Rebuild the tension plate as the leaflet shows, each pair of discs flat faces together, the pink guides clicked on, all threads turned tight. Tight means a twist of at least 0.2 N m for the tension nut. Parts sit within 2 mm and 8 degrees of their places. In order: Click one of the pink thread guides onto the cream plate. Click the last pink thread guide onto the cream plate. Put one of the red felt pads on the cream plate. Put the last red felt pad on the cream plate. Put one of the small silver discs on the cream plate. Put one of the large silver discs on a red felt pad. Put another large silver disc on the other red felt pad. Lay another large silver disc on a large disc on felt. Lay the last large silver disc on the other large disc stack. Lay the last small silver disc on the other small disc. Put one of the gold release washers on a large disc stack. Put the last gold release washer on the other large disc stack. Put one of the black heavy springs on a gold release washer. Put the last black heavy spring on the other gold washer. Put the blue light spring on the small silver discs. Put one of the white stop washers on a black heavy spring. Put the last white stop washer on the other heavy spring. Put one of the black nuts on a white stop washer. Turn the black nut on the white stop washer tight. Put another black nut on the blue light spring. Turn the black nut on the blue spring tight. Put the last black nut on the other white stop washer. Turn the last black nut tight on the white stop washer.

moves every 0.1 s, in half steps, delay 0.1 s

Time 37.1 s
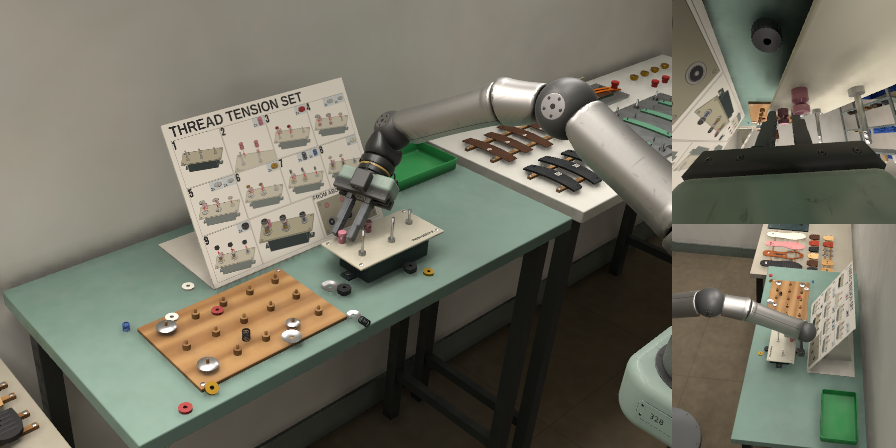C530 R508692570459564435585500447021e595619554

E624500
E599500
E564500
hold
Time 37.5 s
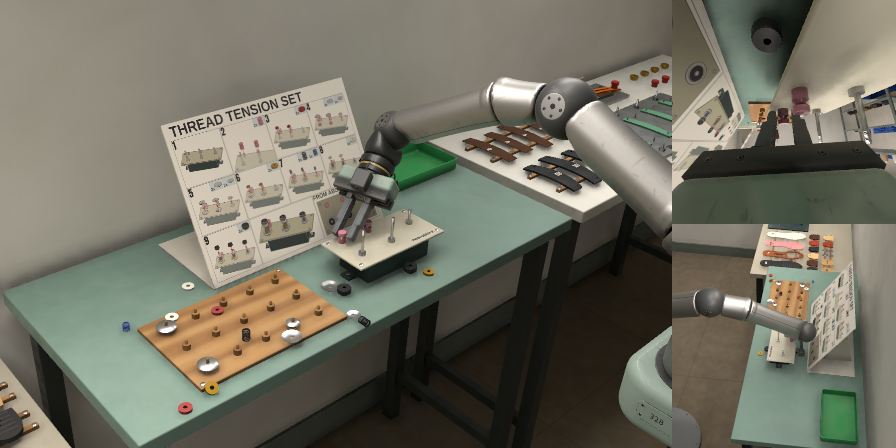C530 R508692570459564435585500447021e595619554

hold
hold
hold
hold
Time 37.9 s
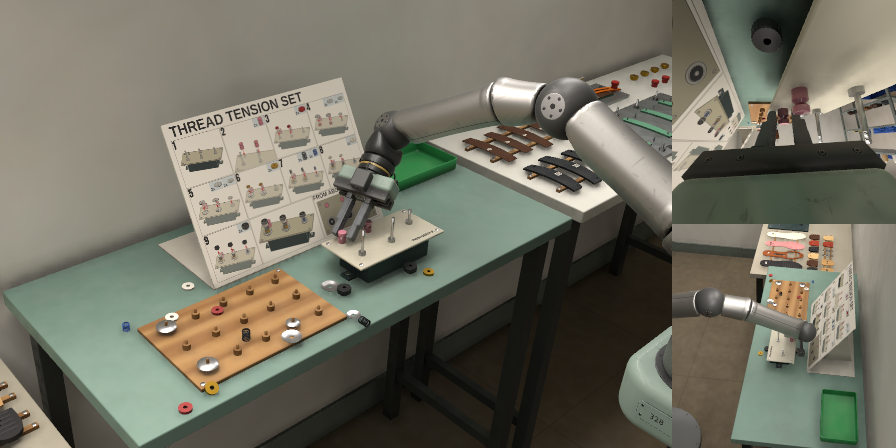C530 R508692570459564435585500447021e595619554

hold
R498480499
R496462494501502498500
R487456479503506499500
R477464462503510497500
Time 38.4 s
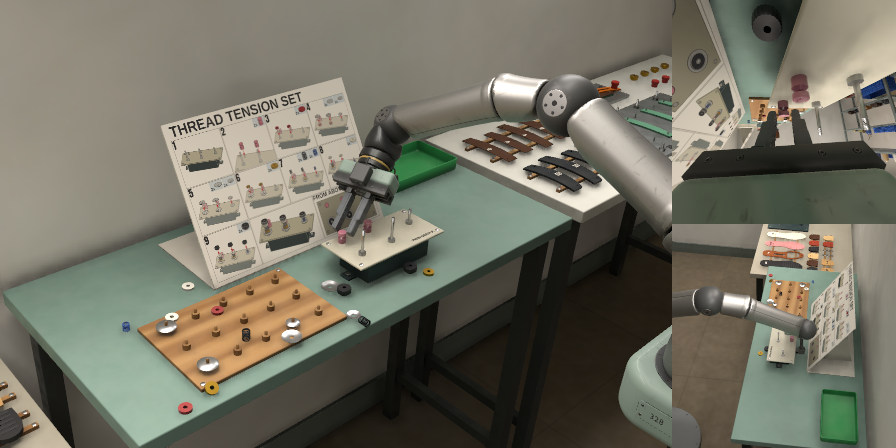C530 R507687569459565436584500446021e596614552

R465482441506516496500
R454500426507520494500
R453508418507522494500
R450512419508524492500
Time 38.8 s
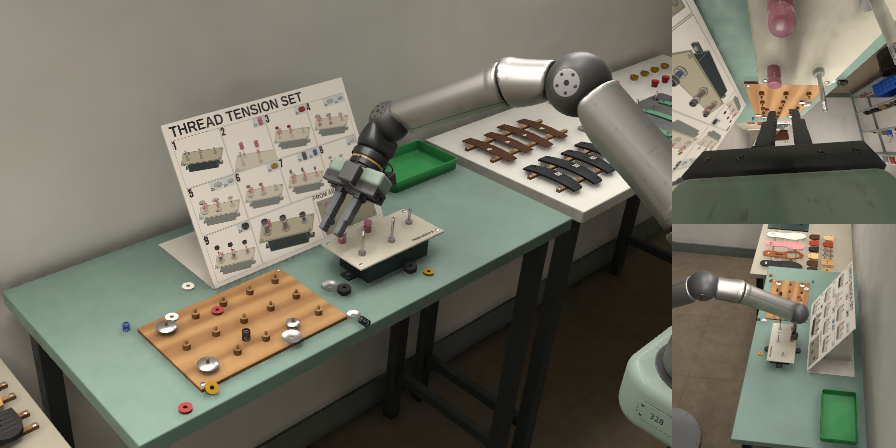C530 R500684558454568443578500437021e595605546

R450510419508524492500
R451510418508522492500
R453510418508522492500
R451512418508522492500
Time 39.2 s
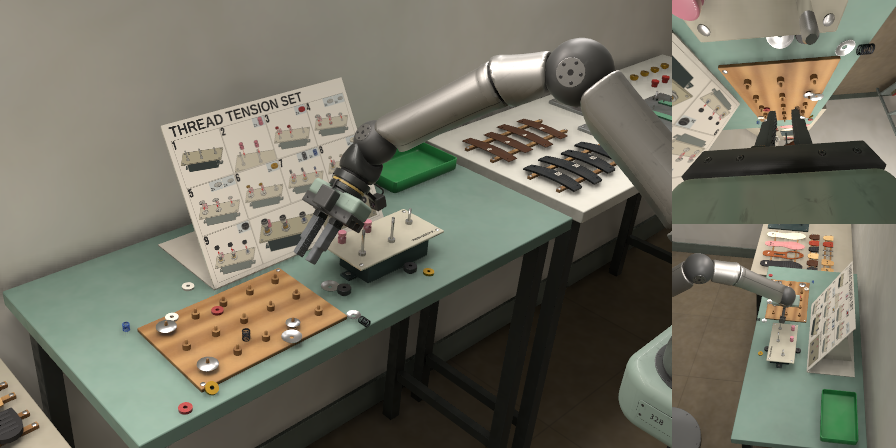C530 R489686540449574456566499424021e590596534

R451512418506524492500
R450510419505524493504
R451510418505522493500
R451512418506522492500
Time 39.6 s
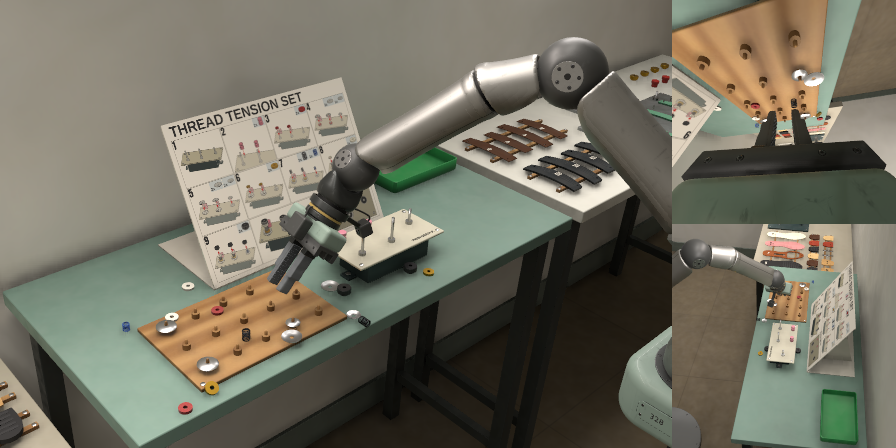C530 R478689521447579468551500414022e582593520

R449510417504524491500
R449510417504524491500
R450512419504524491500
R451512418504524491500
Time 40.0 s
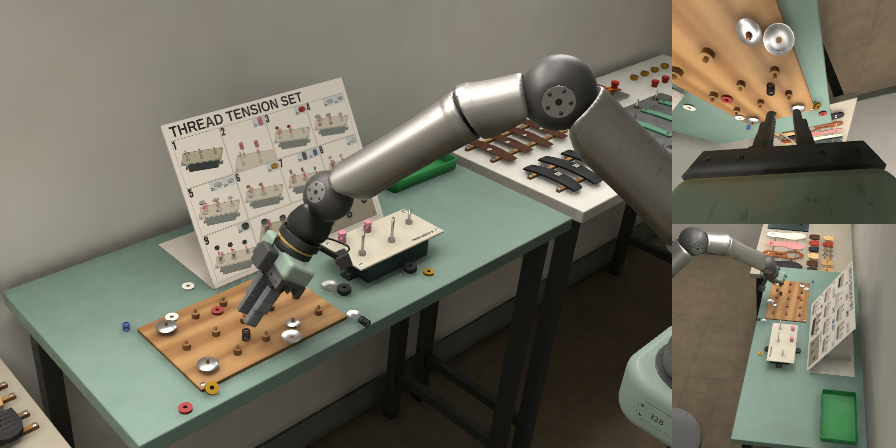C530 R466692501448584482533500406025e570595495

R451510418502522490500
R449510417502522490500
R450512419502524490500
R455512422502522490503
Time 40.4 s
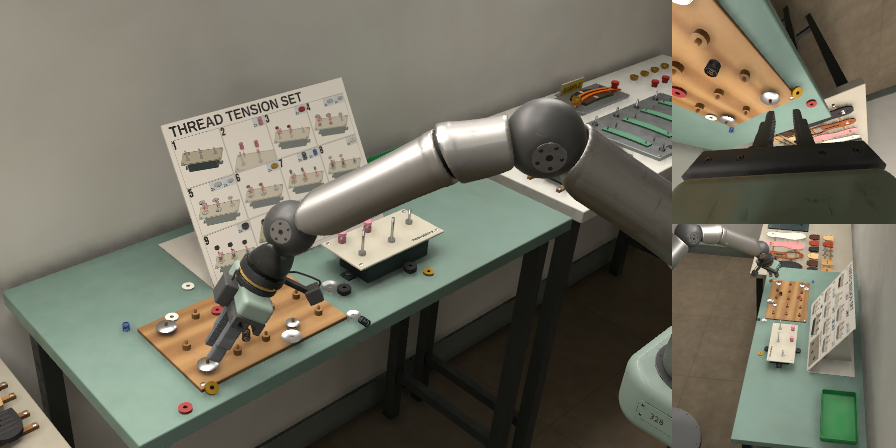C530 R454694483453588492516500401025e562605473

R465514439501518494500
R477518462502512496500
R487516484
R496512494
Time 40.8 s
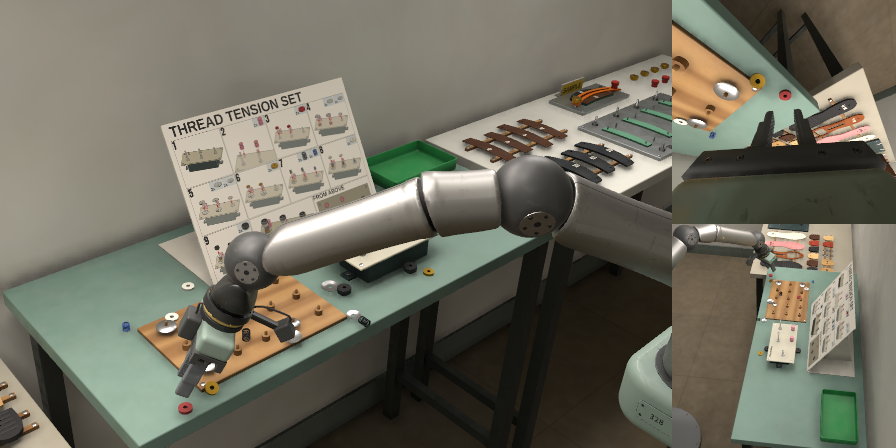C530 R448697471457590498505500400028e558615464

R499506502
hold
hold
R500500500
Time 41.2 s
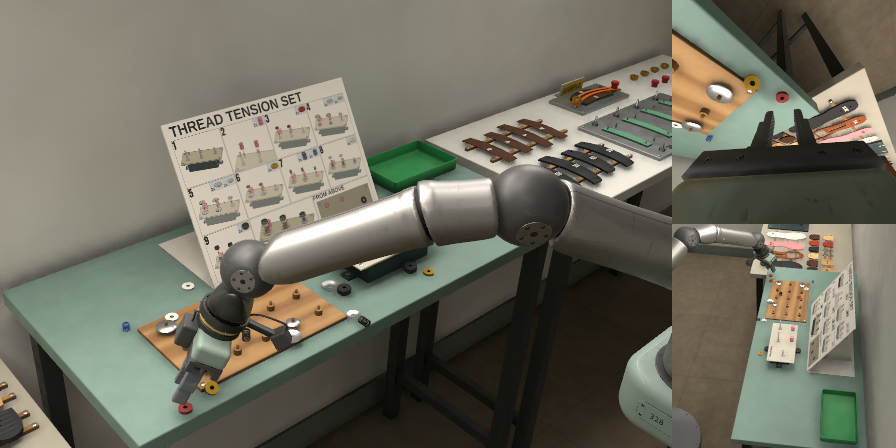C530 R447699471457590498505500400028e558615465

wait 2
R500514500
R499526502
R499532502
R499528502
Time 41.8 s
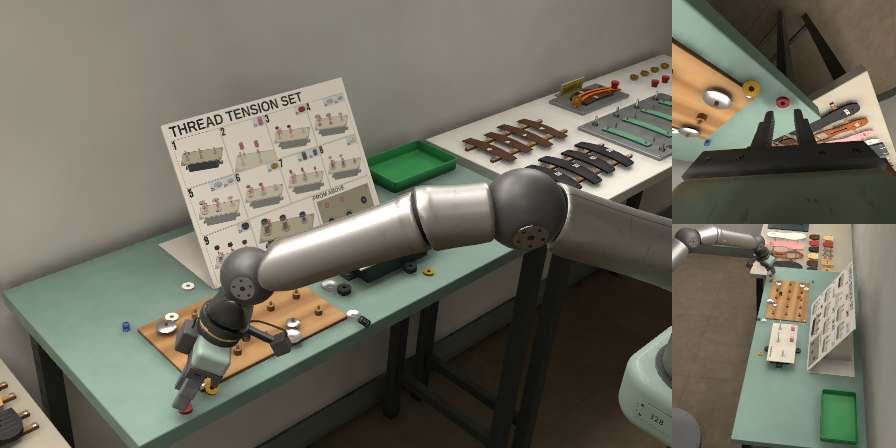C530 R447702471457590498505500400028e557616465

R500520500
R500512500
hold
hold
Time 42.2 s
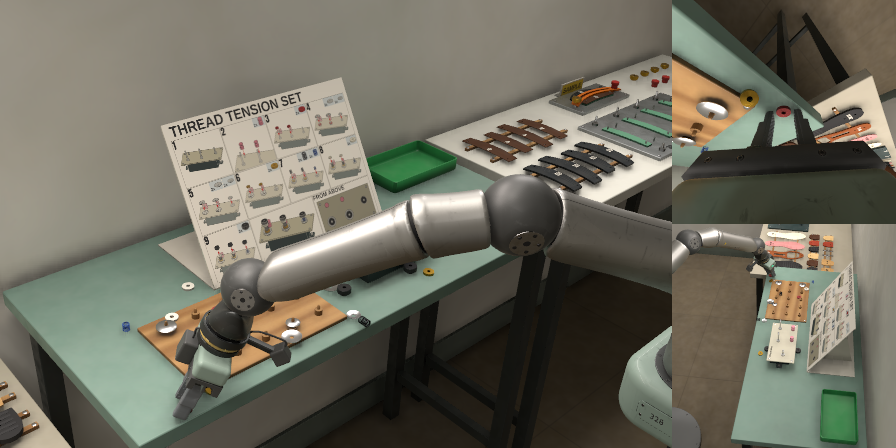C530 R447706471457590498505500400028e556619465

R500500500500502500487
hold
hold
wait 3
R504482502e504490495
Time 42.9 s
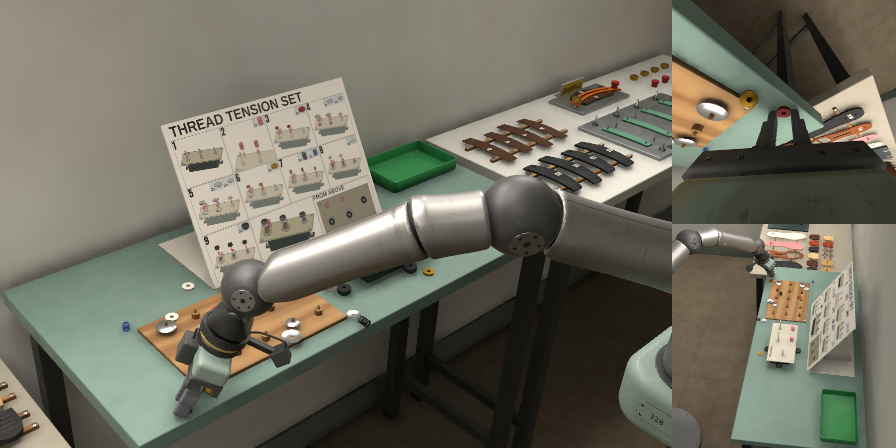C530 R447706471457590499504500400019e556619465

R510464507e512472497
R529454523e523448503
R550456541498502499500
R563454551498504499500
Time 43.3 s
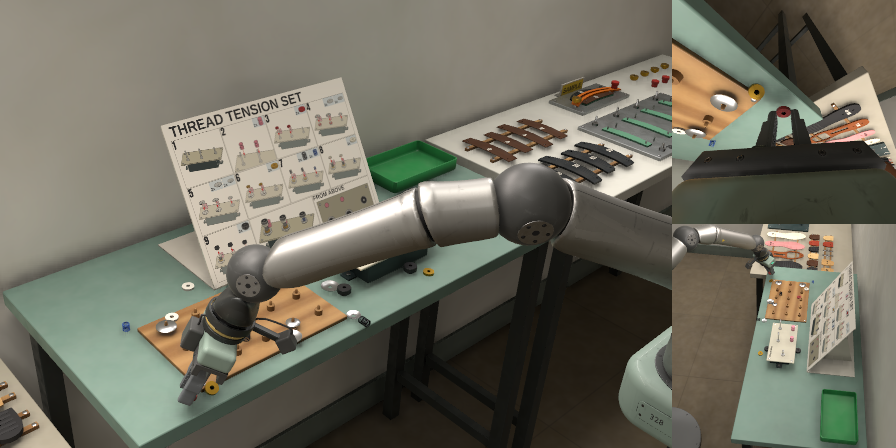C530 R452699475456590498504500400019e561608466

R570454554501504498500
R572456555501504498500
R571456557500504500500
R570456559500504500500
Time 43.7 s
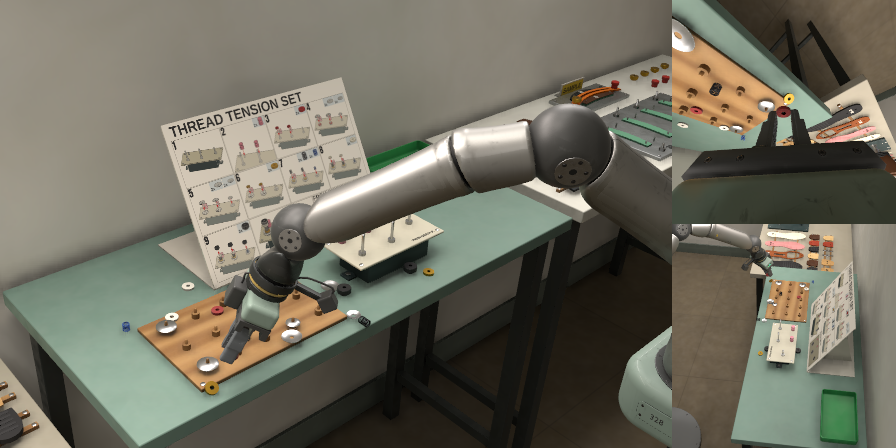C530 R465690485456590499501500400019e569595469

R569456556501504498500
R568456555501506498500
R565458552
R553466543500504500500
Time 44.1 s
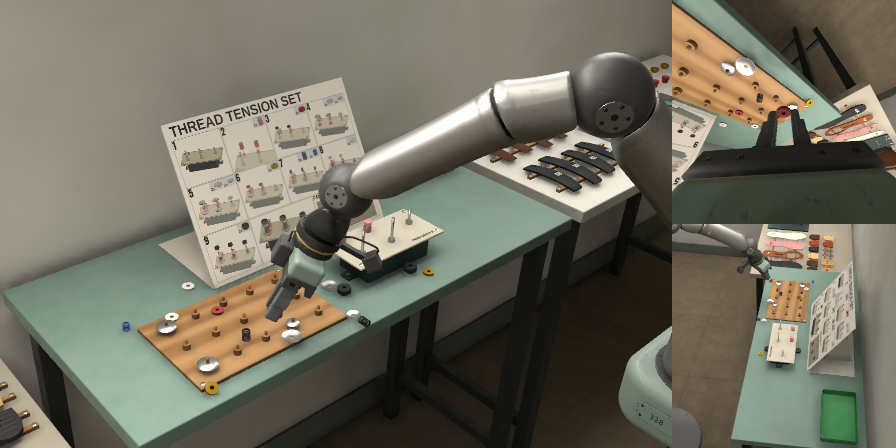C530 R483679499456590501497500400019e584579477

R538476532
R523486518
R513492510
R505496504
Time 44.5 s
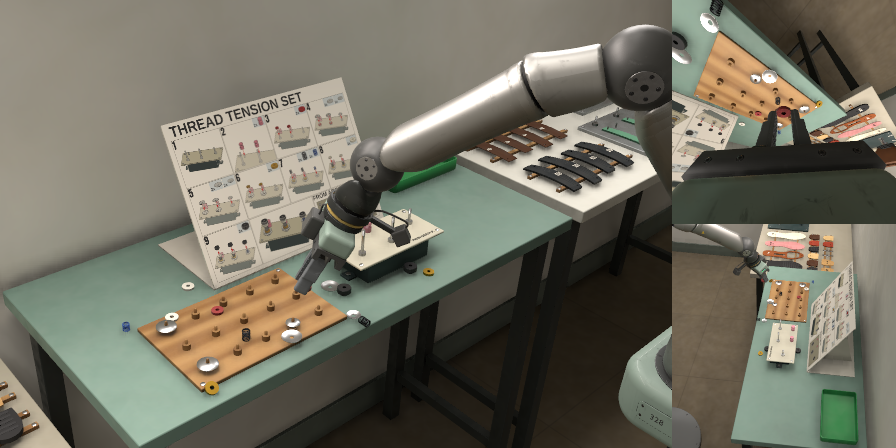C530 R490674505456590502496500400019e590575479

hold
hold
hold
B500500499
B500500493
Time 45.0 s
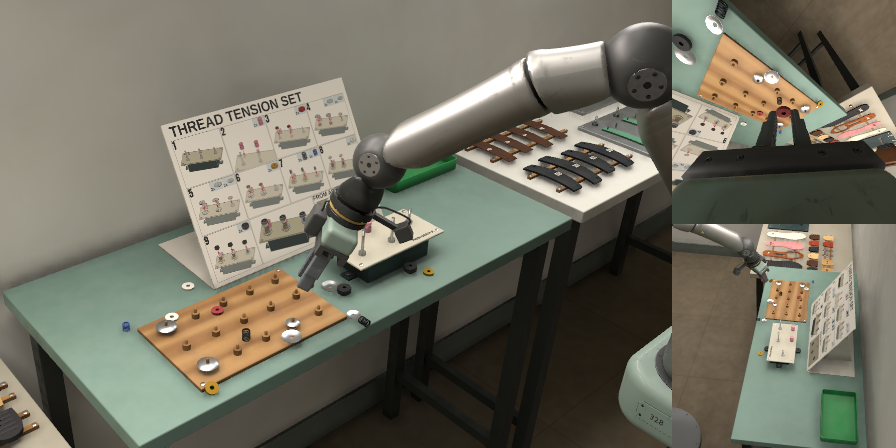C530 R491674506456590502496500400019e590575479

B500500481
B500500468
B500500455
B500500444
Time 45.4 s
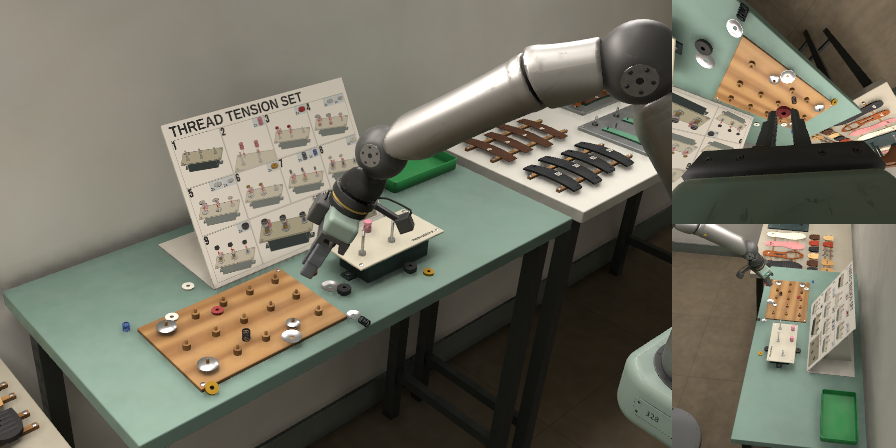C530 R493674520457590506487500401019e589575484

B500500436
B500500431
B500500428
B500500426
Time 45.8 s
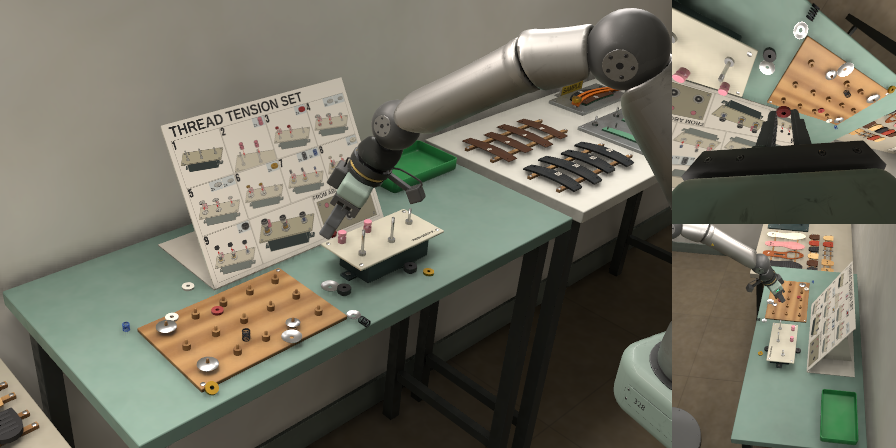C530 R503674553459590515467500406019e590575498

B500500428
B500500433
B500500441
B500500450
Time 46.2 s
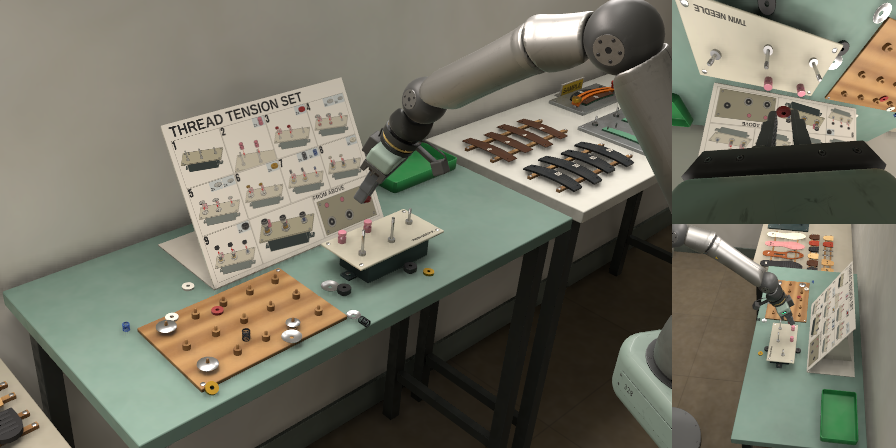C530 R520674582463590523448500415019e594575510

B500500460
B500500473
B500500487
hold
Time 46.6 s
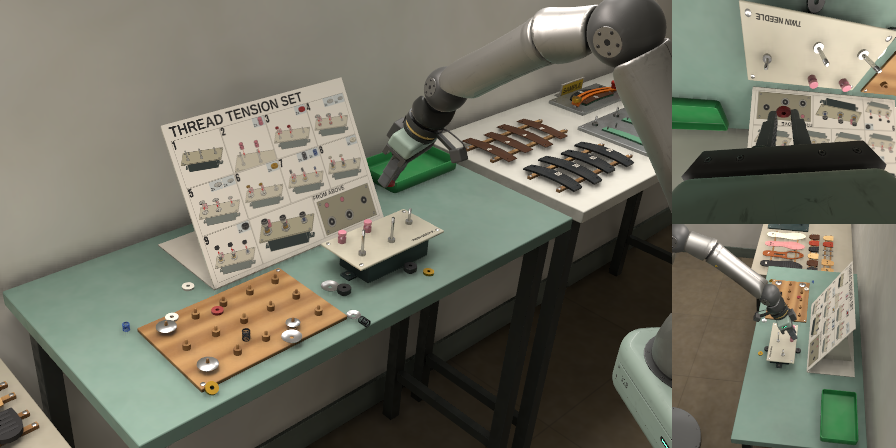C530 R529674593465590526441500420019e596575515

hold
hold
hold
R499500496
R501502482
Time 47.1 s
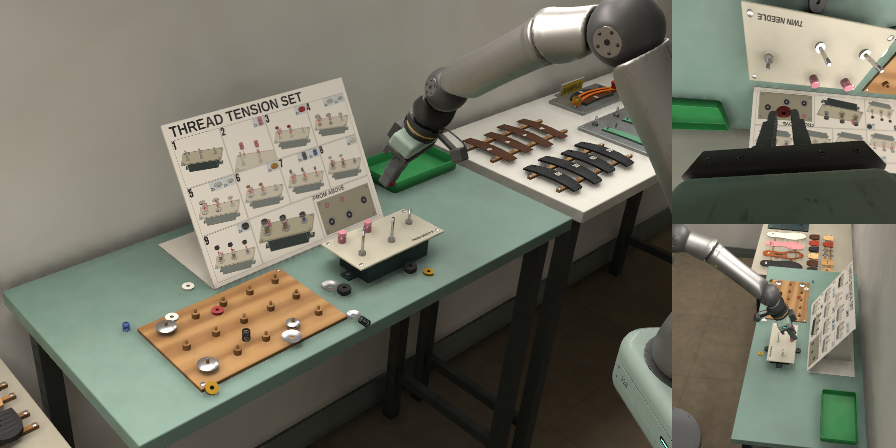C530 R529674593465590526441500420019e596575515

R501504461500502500500
R502506435
R503510418500502500500
R503514430500502500500
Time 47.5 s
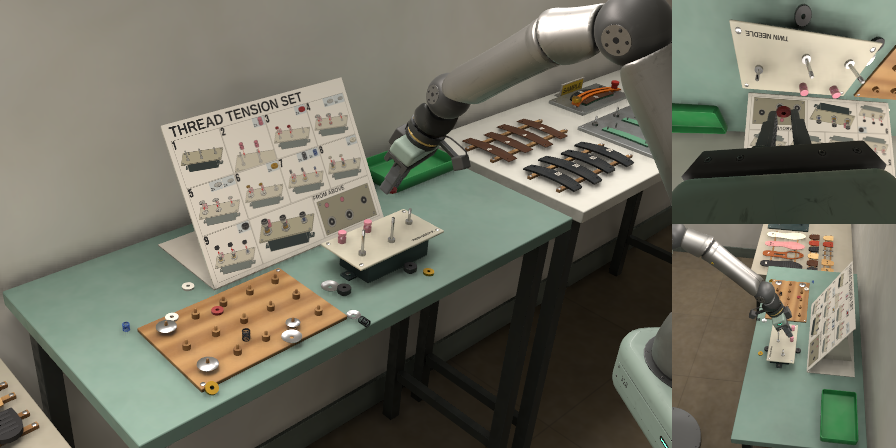C530 R529675584465590527440500420019e598572510

R501518453
R499518476
R500514492
R500508500
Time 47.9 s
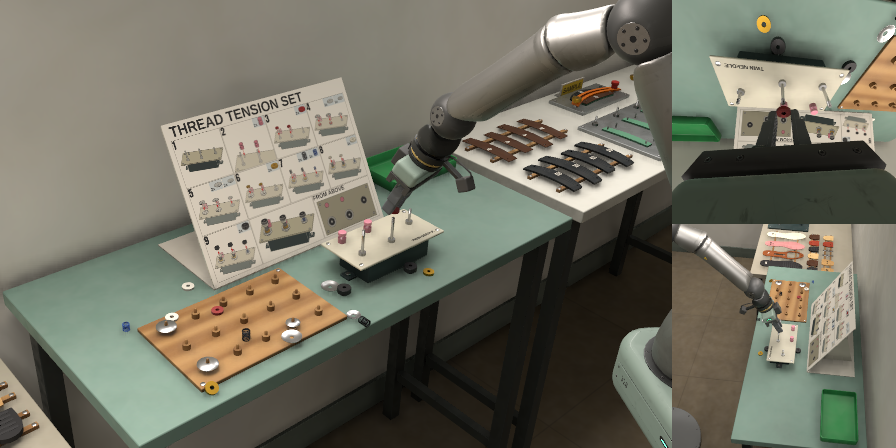C530 R530678573465590527439500421019e599570504

R500504502500502500500
R500500500
hold
hold
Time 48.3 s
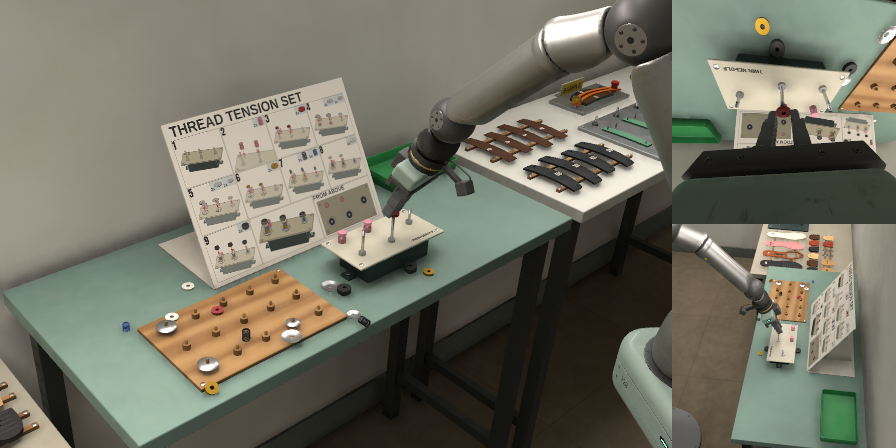C530 R530679573465590527438500421019e598570505

R500506500
R500512502
R502514502
R502512500
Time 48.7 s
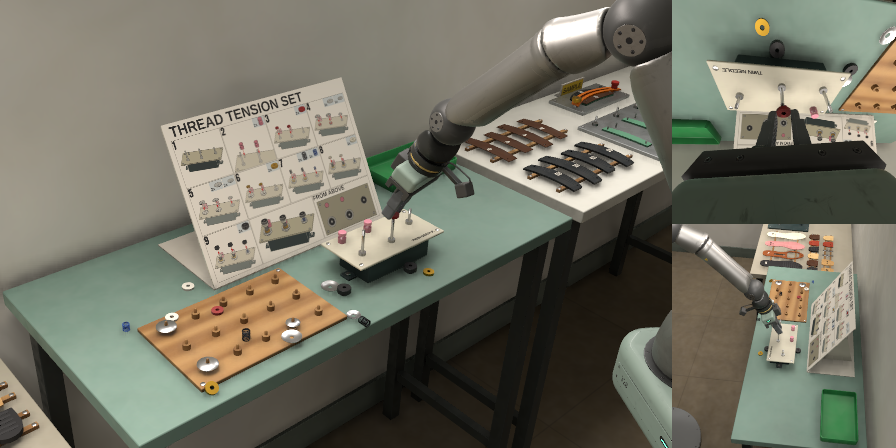C530 R530681573465590527438500421019e598571506

hold
hold
R500500500
hold
R500504500
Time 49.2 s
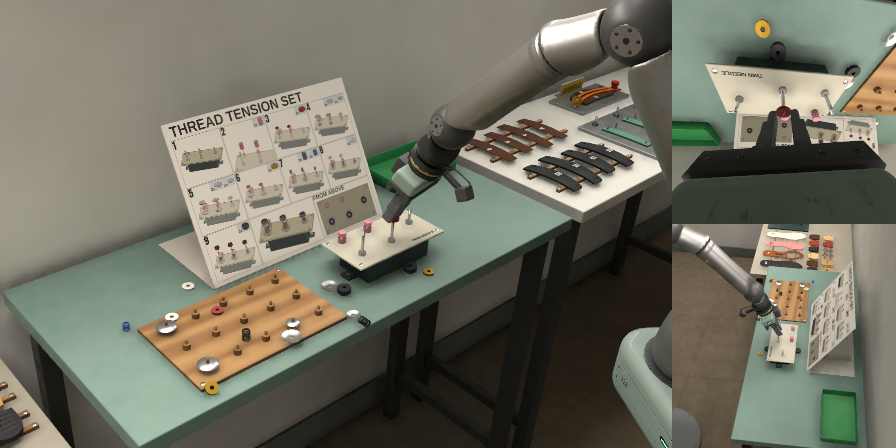C530 R530682573465590527438500421019e597571506

R500516500
R500530500
R500538500
R500538500
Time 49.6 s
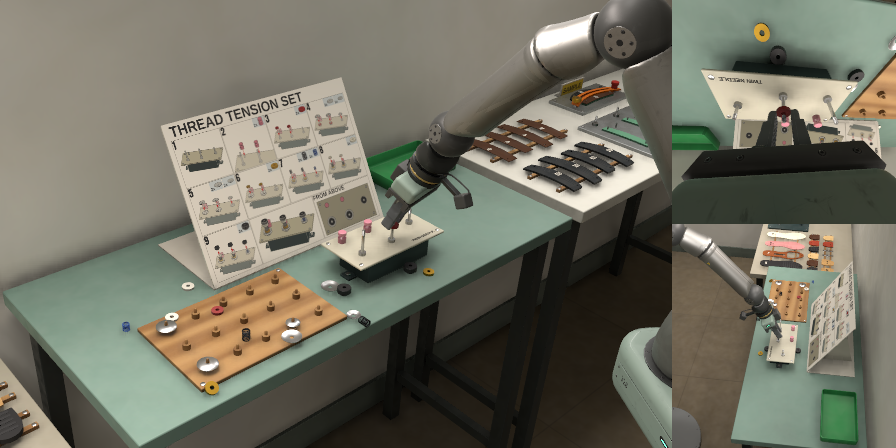C530 R530688573465590527438500421019e595573509

R500528500
R500516500500500500510
R500508500500500500507
hold
